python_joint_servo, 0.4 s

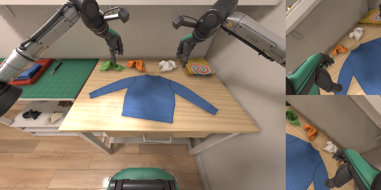R joints 92 48 -65 99 -120 84 -134, 608 -190 213, 0 -1 -100, 100 1 0, 74, tips 15 3 125, 21 91 126, 4 92 125, -12 90 122, -28 92 108. L joints 88 36 -56 95 57 -88 38, 612 123 229, -1 0 -100, -98 17 1, 75, tips 15 -2 125, 21 -91 126, 4 -93 125, -12 -90 122, -28 -92 108. Torso joints 191. Base. Head 0 38. Camera 168 0 453, 66 0 -75, 0 -100 0
right.servo_j([1.613, 0.841, -1.140, 1.730, -2.096, 1.460, -2.347])
right.gripper.move(0.074)
right.move_thumb(0.015, 0.003, 0.125)
right.move_index(0.021, 0.091, 0.126)
right.move_middle(0.004, 0.092, 0.125)
right.move_ring(-0.012, 0.090, 0.122)
right.move_little(-0.028, 0.092, 0.108)
left.servo_j([1.536, 0.636, -0.981, 1.652, 0.993, -1.537, 0.660])
left.gripper.move(0.075)
left.move_thumb(0.015, -0.002, 0.125)
left.move_index(0.021, -0.091, 0.126)
left.move_middle(0.004, -0.093, 0.125)
left.move_ring(-0.012, -0.090, 0.122)
left.move_little(-0.028, -0.092, 0.108)
torso.move(0.191)
base.move(0.000, 0.000, 0.000)
head.move(0.001, 0.662)

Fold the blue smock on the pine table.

right.servo_j([1.555, 0.799, -1.181, 1.641, -2.158, 1.357, -2.363])
right.gripper.move(0.061)
right.move_thumb(0.015, 0.010, 0.124)
right.move_index(0.021, 0.085, 0.126)
right.move_middle(0.004, 0.084, 0.125)
right.move_ring(-0.012, 0.084, 0.122)
right.move_little(-0.028, 0.086, 0.109)
left.servo_j([1.499, 0.543, -1.048, 1.498, 0.940, -1.384, 0.581])
left.gripper.move(0.064)
left.move_thumb(0.015, -0.006, 0.125)
left.move_index(0.021, -0.086, 0.126)
left.move_middle(0.004, -0.085, 0.125)
left.move_ring(-0.012, -0.084, 0.122)
left.move_little(-0.028, -0.086, 0.109)
